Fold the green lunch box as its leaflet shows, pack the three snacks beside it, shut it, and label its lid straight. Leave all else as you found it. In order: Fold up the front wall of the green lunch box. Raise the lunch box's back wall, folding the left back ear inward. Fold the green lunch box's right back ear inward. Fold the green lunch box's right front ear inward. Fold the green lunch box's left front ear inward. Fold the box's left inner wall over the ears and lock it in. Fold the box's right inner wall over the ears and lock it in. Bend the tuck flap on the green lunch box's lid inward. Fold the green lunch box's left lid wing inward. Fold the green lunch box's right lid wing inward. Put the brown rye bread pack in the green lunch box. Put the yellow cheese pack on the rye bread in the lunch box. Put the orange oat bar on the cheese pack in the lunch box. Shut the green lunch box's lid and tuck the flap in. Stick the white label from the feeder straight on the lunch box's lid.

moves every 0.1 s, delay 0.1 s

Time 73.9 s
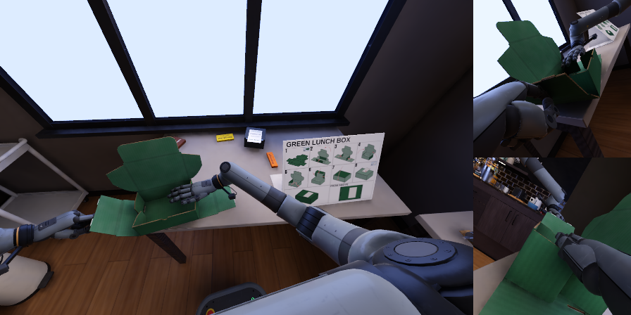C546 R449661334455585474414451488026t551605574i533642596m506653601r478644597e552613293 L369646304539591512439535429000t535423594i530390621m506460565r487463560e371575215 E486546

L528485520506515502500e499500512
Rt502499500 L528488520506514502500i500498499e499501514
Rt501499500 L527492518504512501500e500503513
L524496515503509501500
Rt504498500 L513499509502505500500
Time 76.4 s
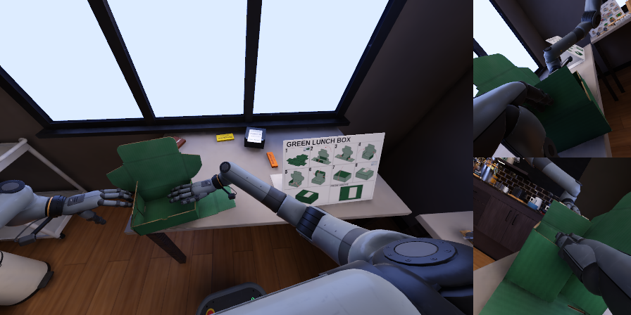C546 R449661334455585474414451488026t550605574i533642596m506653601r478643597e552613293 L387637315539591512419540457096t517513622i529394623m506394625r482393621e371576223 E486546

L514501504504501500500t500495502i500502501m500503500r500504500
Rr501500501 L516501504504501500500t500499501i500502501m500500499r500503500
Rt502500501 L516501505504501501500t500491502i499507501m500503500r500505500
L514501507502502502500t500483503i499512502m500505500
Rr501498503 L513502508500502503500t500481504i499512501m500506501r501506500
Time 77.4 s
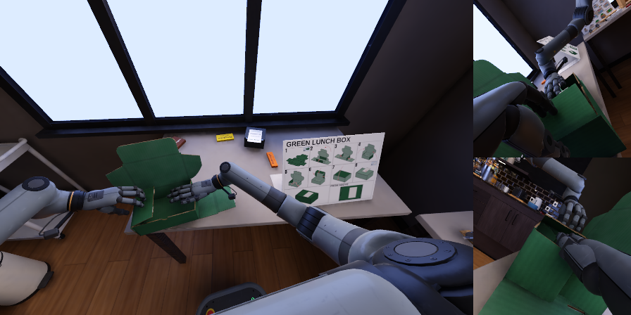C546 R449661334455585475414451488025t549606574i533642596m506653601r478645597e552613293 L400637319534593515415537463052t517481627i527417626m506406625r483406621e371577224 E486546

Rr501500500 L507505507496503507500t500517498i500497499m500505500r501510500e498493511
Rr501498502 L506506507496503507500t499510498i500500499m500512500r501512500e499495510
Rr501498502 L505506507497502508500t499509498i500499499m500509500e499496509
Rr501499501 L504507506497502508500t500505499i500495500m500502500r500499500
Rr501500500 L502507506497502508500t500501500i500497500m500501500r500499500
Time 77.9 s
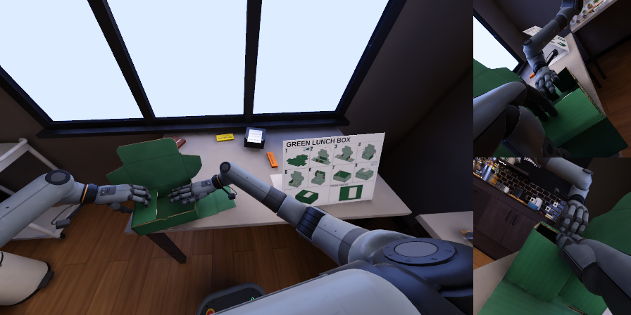C546 R449661334455585475414450487026t550605574i533642596m506653601r478644598e552613293 L404639321521597508409523466051t517487624i526421625m506417625r484419621e371575229 E486546

L502509507497501508500
L501510506497500509500t500496500i500504500m500503500r500504500
Rt504499500r500501498 L500511505498500512500t500494500i500503500m500502500
L499512504500500515500t501484498i499509499m500505499r500505500
Rt504499500r500501497 L498513504501499516500t502474495i499513498m500507499r500505500
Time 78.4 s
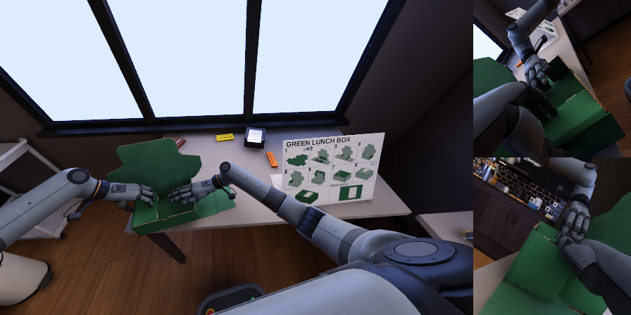C546 R449661334455585475414451487026t550605574i533642596m506653601r478643599e552613293 L405643323504600503406505467050t517487624i527420625m506420624r484420621e371574233 E486546

Rt504499500r500501497 L498514503502499515500t502473494i499513498m500508499
Rt505498500r500501497 L499515503502499514500t501474493i499515497m500509498r500503500
Rr500501496 L500516503503499512500t501476494i499514498m500508499r501507500
Rt505498500r500502495 L501516504504499510500t502478494i499512498m500507499r501507500
R504517499r500502495 L501514503503500507500i499509498m500506500r501508500
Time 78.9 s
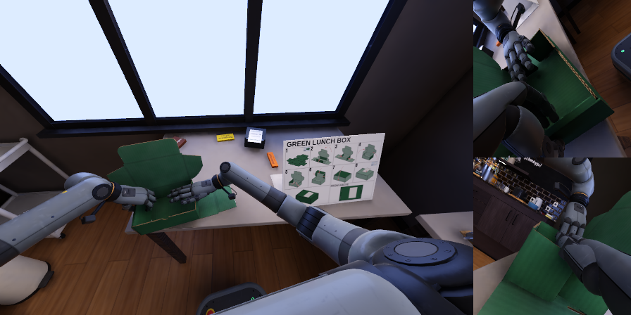C545 R449661334455586475414451488026t552605574i533642596m506653601r478644598e552613294 L402649324476597507409480465021t516470621i525434623m506431622r485426621e371573233 E486546

Rt503499500r500501496 L502509503502500503500t502485496i500503500r501506500
Rt502499501 Lt502492499i500497502m500501501
Lt501497500i501493502m500498501
R502517498t501499501r501500501 Lt501500501i501493502
Rr501500502 Lt500501501m500497501
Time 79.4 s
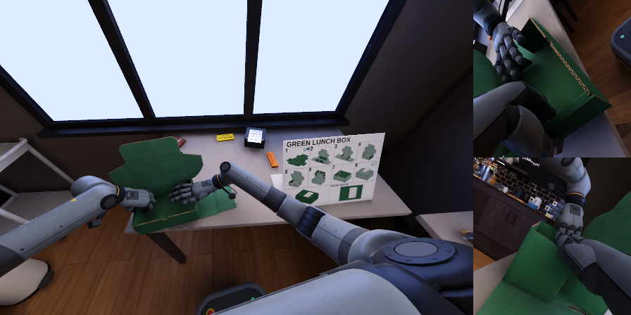C545 R450661334455585473413451489027t554605573i533642596m506653601r478646592e552613294 L401652324469594511411475463016t517469622i525438623m506435623r486435621e371574232 E486546

Rt501499501r501499503 Lt500502501i500497501
Rt501499501r501498503 L500503501t500501500m500498501
Rr501498503 Li500498500
R502517497r501498503 Lt500500499
Rr501498504 L499502501t500498500i500501500m500501500
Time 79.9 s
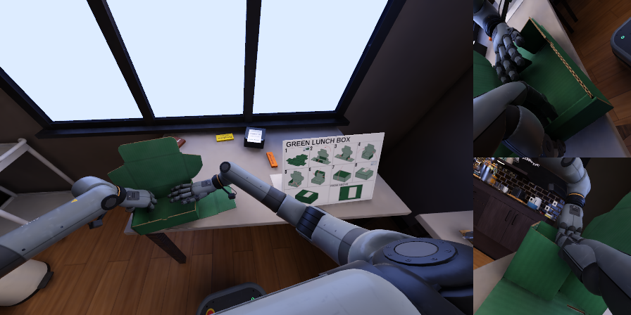C546 R449661334455585474414451488026t550605574i533642596m506653601r478646593e552613293 L402652324469595511410475463025t516474623i525432624m506432624r486435621e371574232 E486546

Rt502499500r501498504 L498502501t501491498i500505499m500503499r500501500
Rr501498504 L497502500t502482496i499510498m500506499r500502499
Rr501498504 L496502500t503474491i499515496m500509497r500504499
Rt504499500r501497504 L497502500t503476491r500505498
R504517497t503500500r501497504 L499502501t504479492i499511497m500507498r500502499
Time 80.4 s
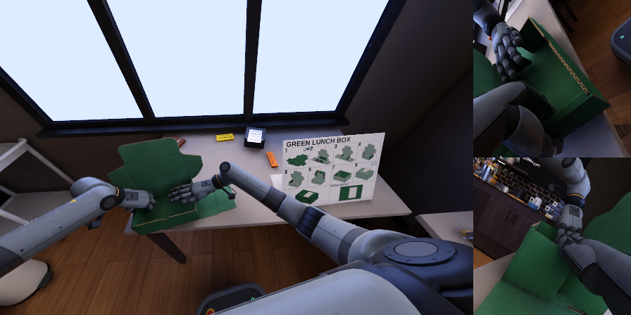C546 R449661334455585474414451488026t548606574i533642596m506653601r478646595e552613293 L401652323469595510410475463012t516466622i525439623m506437623r486437620e371574232 E486546

Rt504499500r501497504 L501501501i499509497r500502500
Rr501498503 L499501501t504482493r500501500
Rr501498502 L498502501t504480492i499511496m500506498
Rt504499501r501497503 L498502500r500502499
Rr501497503 Lm500507498
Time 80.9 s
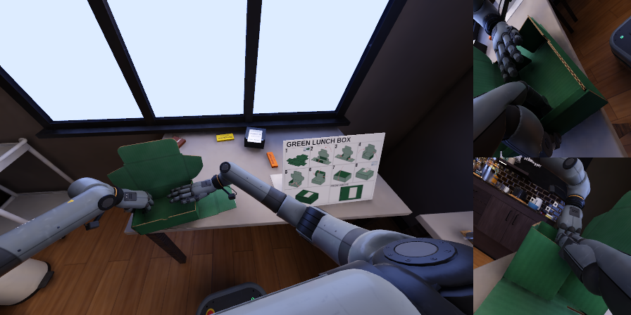C546 R449661334455585475414451487025t548606573i533642596m506653601r478645597e552613293 L400652323470595511410475463005t516462621i525441623m506439623r486439620e370573231 E486546

Rr501499501 Li499512496
Rt503499500r501500499 Lm500508498
Rt504498500r501501498
Rr500501498
Rt506498500r500502497
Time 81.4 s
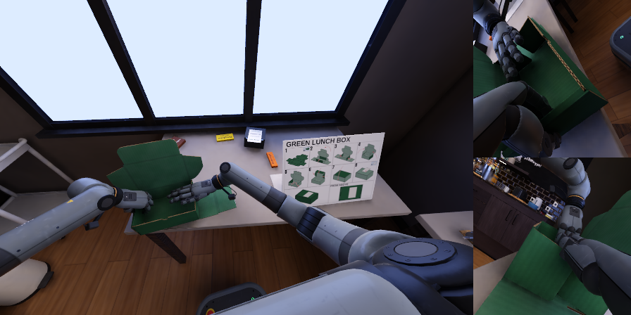C546 R449661334454586475414451487025t549606574i533642596m506653601r479641601e552613293 L400652323470595511410476463005t516462621i525441623m506440624r486439620e370573231 E486546

Rr500502496
Rr500502496 Lt504480492m500508496
Rr500502495 L498503501503501500500t504483494i499510496r500501500
Rt506498501r500502495 L498503500508503497500t503485495i499509497m500507497
Rr500502495 L498504499512504495500t503487496i500507498m500506498
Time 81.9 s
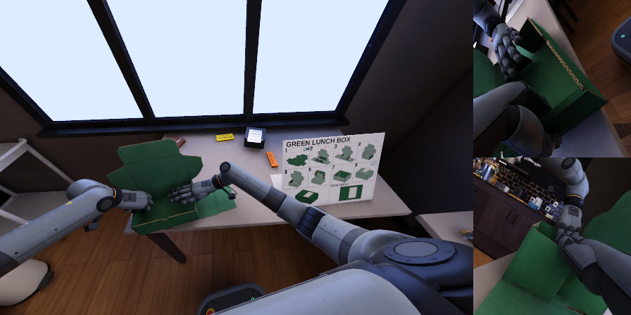C546 R449661334455586475414451487026t550606574i533642596m506653601r478644598e552613293 L400652323471595515409478464005t516463621i525442623m506440623r486439620e370573230 E486546

R502517497r500502495 L497504499513505495500t503488497
Rt505498500r501501498 L498505500514505495500t503489497i500506498
Rt506497500r501500500 L498505500514504495500t503490497
Rr501499502 L498505500514505495500t503490497i500505499
Rt505498501r501499503 L498506501514505495500t503491497m500505498
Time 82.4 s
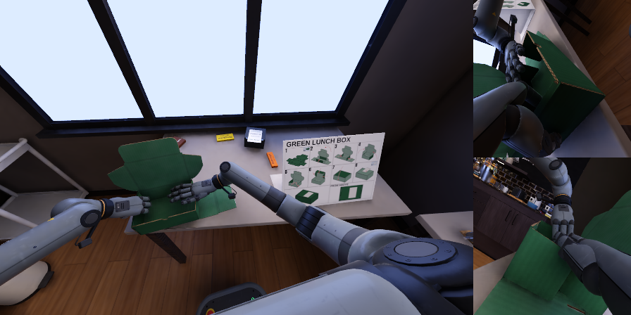C546 R449661334455585473414451489026t552605574i533642596m506653601r478646592e551613293 L400652323483590540405496468005t516463622i525442623m506441624r486439620e369570221 E486546

Rt504498501r501498503 L498506501513505494500i500504499
Rt503499501r501498504 L498507501513505494500t503490497i500505498m500506497
Rr501498504 L499506501511503496500
Rr501498503 L499505502t502490497
Rr501498503 Li500505499
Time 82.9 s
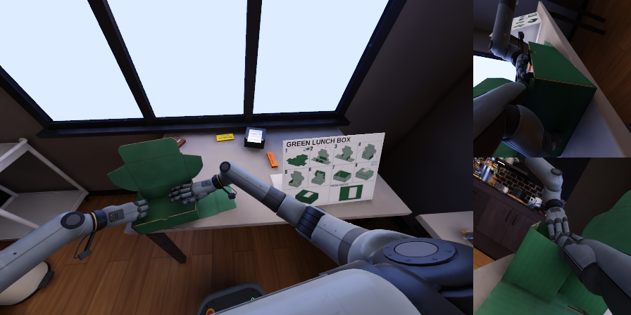C546 R449661334455585474414451488026t553605574i533642596m506653601r478646595e551613294 L400653323494579561404511476004t516463622i525442623m506441624r486439620e371575214 E486546

Rt504498500r501499501
Rt505498500r501500500
Rt505498500r501500501 L499506502
Rt505498500r501498503 L499508501
Rr501497504 L499511501
Rt504498500r501497504 L499513501
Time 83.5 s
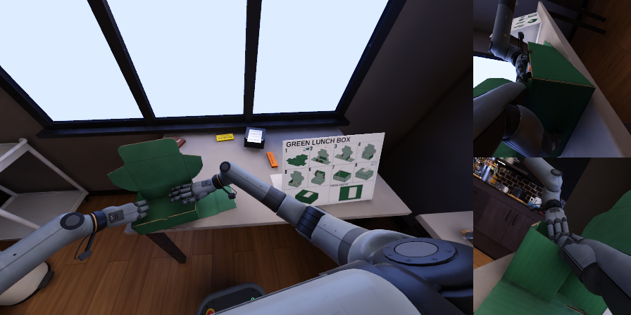C546 R449661334455585474414451488026t551605574i533642596m506653601r478645595e551613294 L400653323494579561403511476004t515463622i524442624m506441623r486439620e371576213 E486546

Rr501497504 L499515500
Rt505498501r501498503 L499517501t503489497i500506498m500503500
Rt505499501r501498503 L499518501
Rr501498502 L499518501
Rr501498502 L499518501
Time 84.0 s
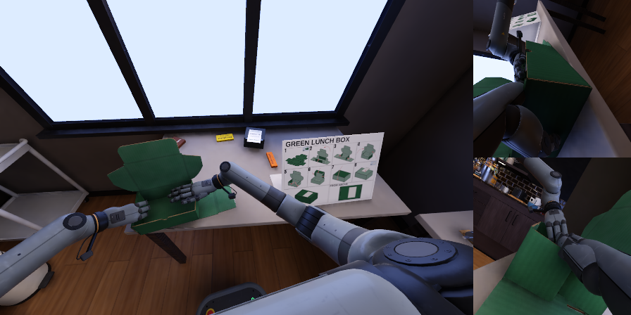C545 R449661335455585474414451488026t551605574i533642596m506653601r478644597e551613294 L399655324493580560404511475004t514464622i524443624m506442624r486439620e371577214 E486546

Rt505498500r501499501 L499519501
R501518499t504498500r501500501
Rt505498500r501500500 L498519500
Rt508497500r501499501
Rr501498502
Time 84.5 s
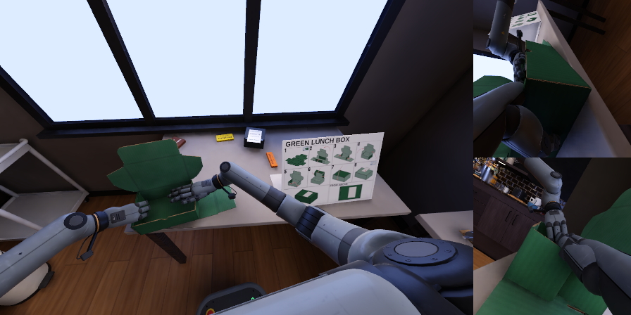C545 R449661335455585474414451488026t551605574i533642596m506653601r478644598e550613294 L399655324494580559404511475005t513464622i524443624m506442624r486439620e371577215 E486546

Rt509496500r501500500
Rr501501498 L498519501
Rt508497500r500502497 L498520501
Rt507498500r500502497
Rt508497500r500502496
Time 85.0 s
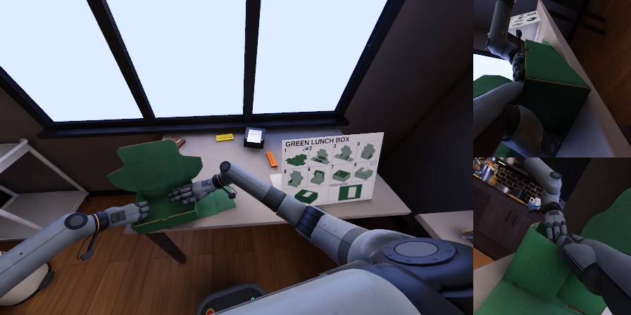C545 R449661335455585474414451488027t552605574i533642596m506653601r478642600e550613294 L399656324493580559404511475005t513464622i524443624m506442624r486440620e371577215 E486546

Rt505498500r500502496 L498520501
R497501503t504498501r500502495
R496495500t506498501r500502495
R495488500500502499500t502499501r500501496
R500478502501504497500t503500500r500501499 L498520500
R505472505502507493500t500501500r500500501
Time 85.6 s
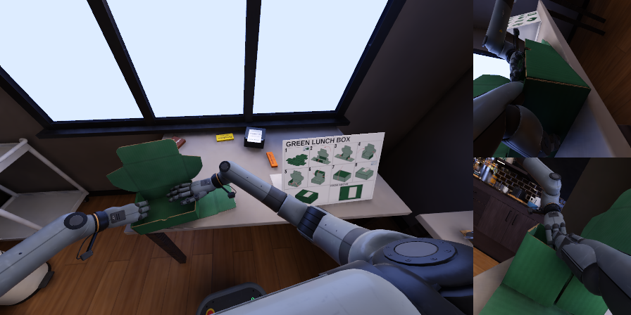C546 R449658334456586474413452489028t557603574i533642596m506653601r478644596e552613294 L400655323494581559404511475004t513464622i524443624m506442624r486440620e371577214 E486546

R512474507503510490500r500500502
R515477508504512488500t499501500
R516478508505512487500
R516478508505512487500
R516479509504513487500t497501500
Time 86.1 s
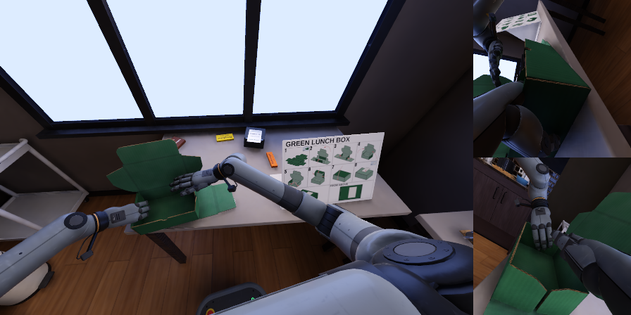C545 R457643337469594488405469503028t559603574i533642596m506653601r478645597e565610294 L399656323494581559404511475005t513464622i524443624m506442624r486440620e371577214 E486546

R516479509504513487500t496502500
R516479509504513487500t497501500
R513482508504511489500t499500500
R505492505502505494500t502499500
R499500504
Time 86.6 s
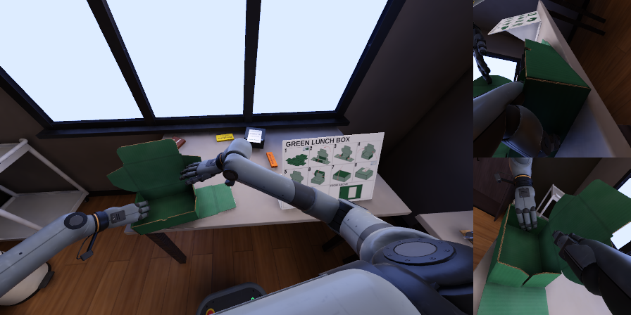C545 R467630340490600501403490524027t556604574i533642596m506653601r478644597e571606296 L399656323494581559404511475005t513464622i524443624m506442624r486440620e371577214 E486546

hold
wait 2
Rr500500499
hold
hold
Rr500500501 L498501502502501500500t505484494i500506497m500504498
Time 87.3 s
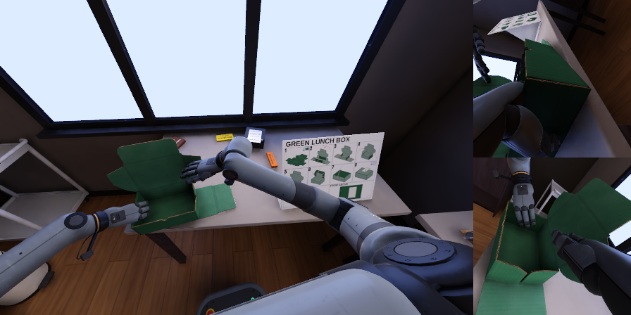C545 R468630341492600501403492524028t558603574i533642596m506653601r478644597e571606297 L399656323494581559404511475005t513464622i524443624m506442624r486440620e371577214 E486546

Rr500500501 L498499502503502500500t506477490i499511495m500506497r500501500
L498501509504505500500t506476490i499512495
Rr500500499 L498500511503508500500t506476490i499512495m500507497r500502500
Rr500499500 L497501515502510500500i499513495
L496501516501509500500t505476490
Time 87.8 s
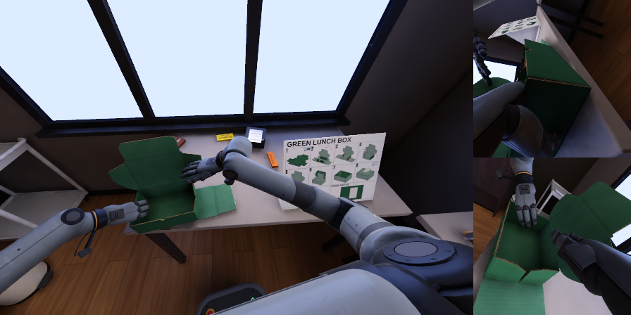C546 R468630340492600501403492524028t558603574i533642596m506653601r478644597e572605296 L399655325498580560402511481004t514463622i524443623m506442624r486440620e373580215 E486546

R499502501 L498501511501506500500r500502499
Rr500501500
hold
hold
L500500500t504478491i499512495r500501500
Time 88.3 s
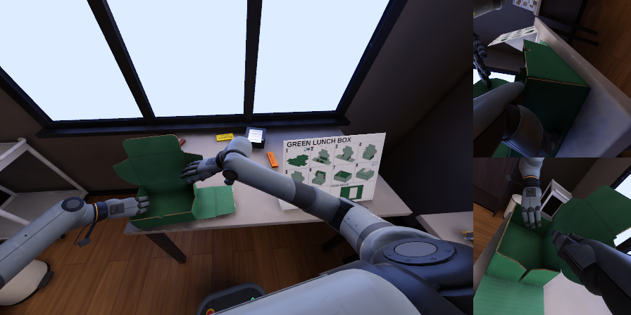C546 R468630340492600501403492525028t558603574i533642596m506653601r478644597e572605296 L398655329503580560401511490004t514463622i524443624m506442624r486441620e374583220 E486546

L500499500t503484494i499508497m500505498
Rr500499500 L500498500t501494498i500503499m500502499r500501500
L501496500t500501500i500499500m500499500r500499500
Rr500501499 L502495500498499501500t500501500
Rr500501499 L503494500494498502500t500499500
